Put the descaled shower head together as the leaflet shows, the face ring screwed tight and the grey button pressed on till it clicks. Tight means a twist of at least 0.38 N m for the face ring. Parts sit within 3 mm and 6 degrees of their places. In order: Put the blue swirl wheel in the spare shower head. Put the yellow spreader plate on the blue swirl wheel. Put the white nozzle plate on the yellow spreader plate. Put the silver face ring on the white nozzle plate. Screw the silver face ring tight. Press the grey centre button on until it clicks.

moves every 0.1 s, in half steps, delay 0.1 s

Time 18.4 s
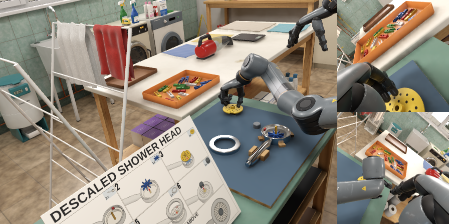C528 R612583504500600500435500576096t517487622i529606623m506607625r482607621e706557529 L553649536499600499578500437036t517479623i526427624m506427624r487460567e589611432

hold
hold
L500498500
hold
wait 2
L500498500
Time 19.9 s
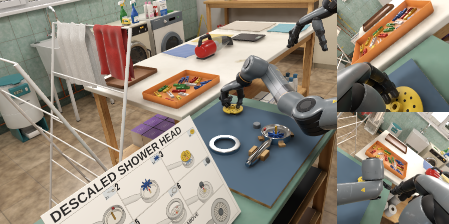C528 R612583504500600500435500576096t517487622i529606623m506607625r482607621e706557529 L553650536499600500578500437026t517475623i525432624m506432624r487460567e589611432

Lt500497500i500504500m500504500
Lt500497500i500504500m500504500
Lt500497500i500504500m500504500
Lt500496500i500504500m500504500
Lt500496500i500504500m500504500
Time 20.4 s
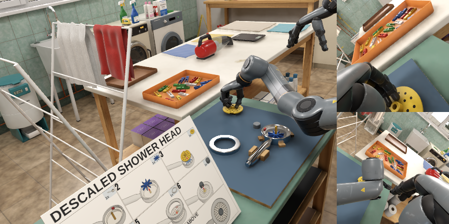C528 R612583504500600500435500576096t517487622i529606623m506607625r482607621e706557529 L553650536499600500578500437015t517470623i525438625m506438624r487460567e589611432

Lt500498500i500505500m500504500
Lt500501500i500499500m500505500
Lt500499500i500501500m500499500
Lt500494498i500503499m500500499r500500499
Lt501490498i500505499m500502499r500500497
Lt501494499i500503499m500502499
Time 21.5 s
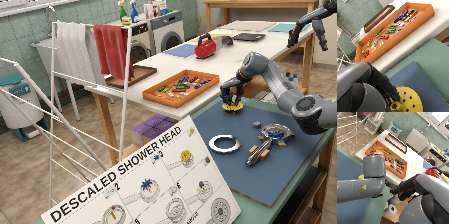C528 R612583504500600500435500576096t517487622i529606623m506607625r482607621e706557529 L553643536499600500577500436011t517468624i525439625m506442624r487460561e587608431

L520462453500544500500t501493498
L528478435499560498500r500499498
L531490427499568498500t501491498
L533498426499570498500t501490497i500506498m500503498r500499499
L536502428499572498500m500504498r500499499
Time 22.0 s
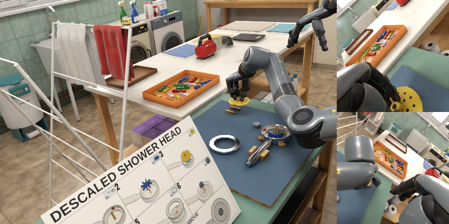C528 R612583504500600500435500576096t517487622i529606623m506607625r482607621e706557529 L560635520499600500532501405011t517468623i525440625m506442624r487459558e578612410

L536502428499572498500r500499499
L534500428499570498500r500499499
L534500428499570498500
L533500426499572496500
L533500426499572496500
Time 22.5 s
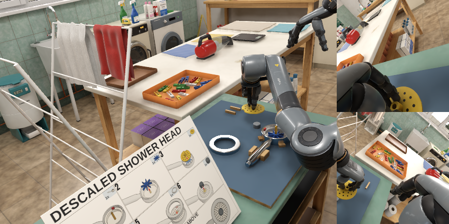C528 R612583504500600500435500576096t517487622i529606623m506607625r482607621e706557529 L569636502499600501473501404010t517468623i525440625m506442624r486457557e575611393

L534500428497572499500
L532500429497570499500
L533500431499568498500
L528504439499560498500
L520512453497546499500
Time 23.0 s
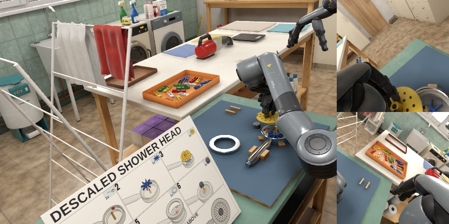C528 R612583504500600500435500576096t517487622i529606623m506607625r482607621e706557529 L578635483499600501420500440010t517468623i525440625m506442624r486457557e574610386

L514514471497530499500
hold
L501502497t501492498m500502499
L500500500499500498500t501494499i500505499
hold
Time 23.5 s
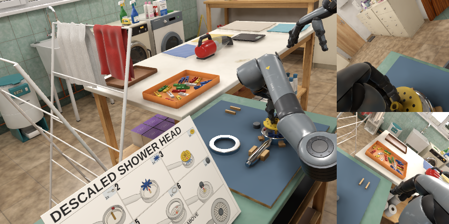C528 R612583504500600500435500576096t517487622i529606623m506607625r482607621e706557529 L580638478500600500411500455011t517468623i525440625m506442624r486457557e574611386

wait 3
L502500499
hold
hold
L500500500
hold
hold
L500504500497504499500
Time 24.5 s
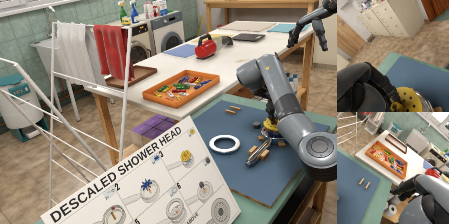C528 R612583504500600500435500576096t517487622i529606623m506607625r482607621e706557529 L580638478500600500411501455011t517468624i525440625m506442624r486457557e574611386

L500506500495508498500
L498508501
L500510500
L502512499
L500510500
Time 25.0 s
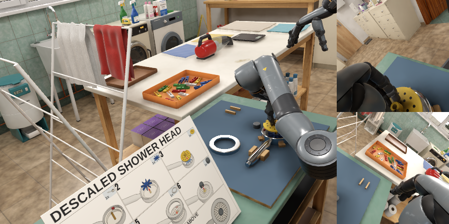C528 R612583504500600500435500576096t517487622i529606623m506607625r482607621e706557529 L580640477501600498409500459011t517468624i525440625m506442624r486457557e575611388

L500510500m500501500
L500510500
L500510500
L500510500
L500510500
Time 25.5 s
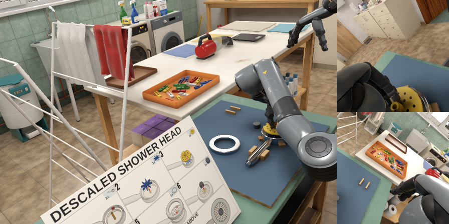C528 R612583504500600500435500576096t517487622i529606623m506607625r482607621e706557529 L580643478501600498409501458011t517468624i525439625m506441624r486457557e575612387

L500510500
L500510500
L502510499t500492498i500506498m500502499
L502510499
L500510500t501492498
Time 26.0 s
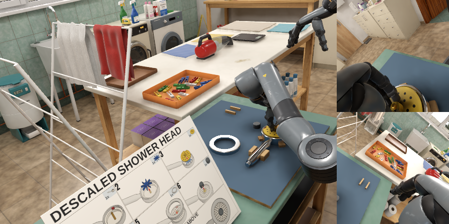C528 R612583504500600500435500576096t517487622i529606623m506607625r482607621e706557529 L580646477501600498409500458011t516468624i525440625m506441624r486457557e576613387

L500510500m500503499
L500508500
L500506500
L500504500t501491497
L500500500t502490497i499507498
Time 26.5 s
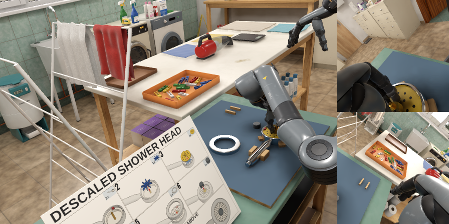C528 R613583504500600500435500576096t517487622i529606623m506607625r482607621e706557529 L580648477501600498409500458011t516468623i525440625m506442624r486457557e576614387

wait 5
Lt501492498i500505498m500502499
Lt500497499i500502499m500501499
Lt500501500i500499500m500499500
Lt500501500i500499500m500499500
Lt500502500i500498500m500498500
Lt500502500i500498500m500497500
Lt500505500i501494500m500493500r500500501
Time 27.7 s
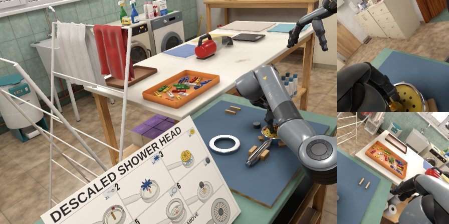C528 R612583504500600500435500576096t517487622i529606623m506607625r482607621e706557529 L580648477501600498409500458016t516471623i525437625m506439624r486457557e576614387

Lt500507500i501491500m500490500r500501505
Lt500505500i501493500
Li500497500r500501505
Lr500501505
Lr500501504
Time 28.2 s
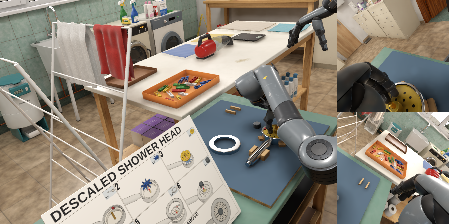C528 R612583504500600500435500576096t517487622i529606623m506607625r482607621e706557529 L580648477501600498409500458031t516477623i526429625m506429624r487459563e576614387

L500498500r500501503
L500484500
L500466500
L502454499501500502500
L502450499503500503500
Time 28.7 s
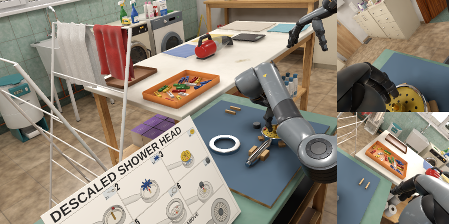C528 R612583504500600500435500576096t517487622i529606623m506607625r482607621e706557529 L580643478501600498409500458031t516477623i526429625m506429624r487460566e575612387

L500468500
L500488500
hold
hold
hold
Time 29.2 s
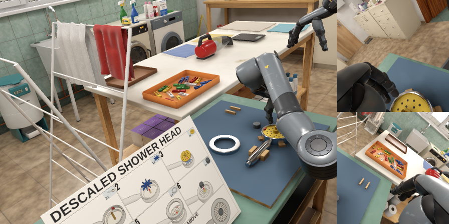C528 R612583504500600500435500576096t517487622i529606623m506607625r482607621e706557529 L580637478500600500409500458031t516477623i526429625m506429624r487460566e574610387

Lt500503501i500496501m500503499
Lt500513502i501485502m500515489
Lt500525501i502477501m500523473
Lt501529498i503472498m500522458
Lt501522496m500509467
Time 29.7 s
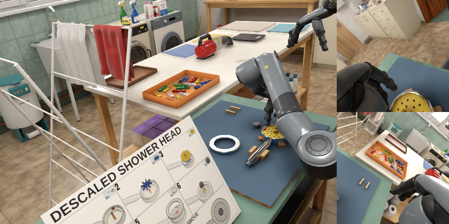C528 R612583504500600500435500576096t517487622i529606623m506607625r482607621e706557529 L580637478500600500409500458055t516501625i528405626m506454595r487460566e574610387

Lm500502485
Li500497499m500501494
Lm500501496
hold
hold
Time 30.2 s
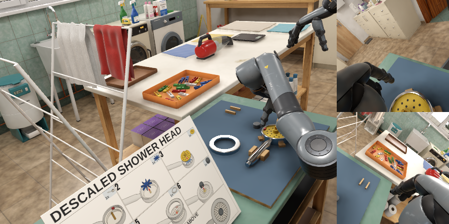C528 R612583504500600500435500576096t517487622i529606623m506607625r482607621e706557529 L580637478500600500409500459070t517513622i529395624m506456575r487460566e574610387

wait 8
L474500500500488500500t500489502i499508501
L446500500500472500500t500484501i499514501
L420500500500458500500t500484496i499515498
L400500499500448500500t500487490i499512492
L392498498500444500500t500487485i499513485
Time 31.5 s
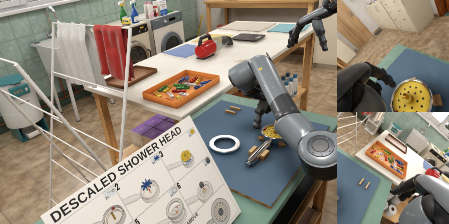C528 R612583504500600500435500576096t517487622i529606623m506607625r482607621e706557529 L566637478500600499422500438044t517495621i527412623m506456575r487460566e574609384

L390500499501444502500t500491490i499510489
L390500499501442502500t500498500i500502500m500500499
L390498501501442502500t500500499i500500498m500499500
L388498500501442502500t500501500i500500499m500499500
L388500500501442502500t500497498i500503497m500500499r500500499
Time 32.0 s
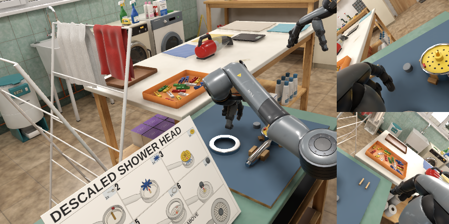C528 R612583504500600500435500576096t517487622i529606623m506607625r482607621e706557529 L536637477501600500465500406030t517485610i527422612m506456575r487460566e573606385

L390500501499442503500t500500498i500500498m500501500r500500501
L390498501500442504500t500501500i500499500r500500501
L393500502501442504500t500498499i500502499m500500499r500500499
L397504502501446502500t500501500i500499500m500500501r500499500
L421516501501460502500t500498499i500502499m500500499r500500499
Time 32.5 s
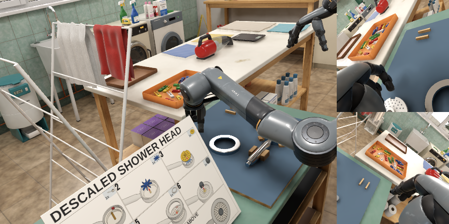C528 R612583504500600500435500576096t517487622i529606623m506607625r482607621e706557529 L504637477502600500524500403028t517484609i527424610m506456574r487460566e571602394

L451528500500474504500t500500499i500500499m500500501r500500501
L478522500500486504500t500500501i500503499
L494506500t500500499i500501500
Li500499500
Li500499500
